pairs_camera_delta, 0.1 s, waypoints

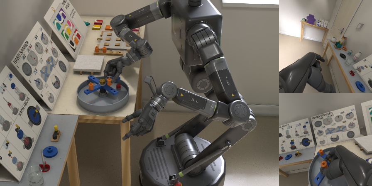R -141 -62 1900, -31 93 -21, -91 -23 33, 8, tips 16 30 124, 16 62 125, 7 45 62, -10 43 56, -22 41 51. L -55 138 1546, -82 49 29, -6 -57 82, 60, tips 15 4 124, 15 -98 125, 6 -43 75, -10 -40 66, -21 -39 60. Base. Camera 1162, 0 -82 -57

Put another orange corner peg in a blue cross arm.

R: position x=+10 y=+11 z=-13 rotation rx=+0.0 ry=+0.0 rz=+0.1 grip=-8 thumb thumb_x=+1 thumb_y=+13 thumb_z=-3 index index_x=+2 index_y=-11 index_z=-4 middle middle_x=+0 middle_y=+0 middle_z=+0 ring ring_x=+0 ring_y=+0 ring_z=+0 little little_x=+1 little_y=-1 little_z=+1 | L: position x=+0 y=+0 z=+0 rotation rx=+0.0 ry=+0.4 rz=+0.3 grip=+1 index index_x=+0 index_y=+0 index_z=+0 middle middle_x=+0 middle_y=+0 middle_z=+0 ring ring_x=+0 ring_y=+0 ring_z=+0 little little_x=+0 little_y=+0 little_z=+0 | base forward=+0 left=+0 turn_left=+0.0
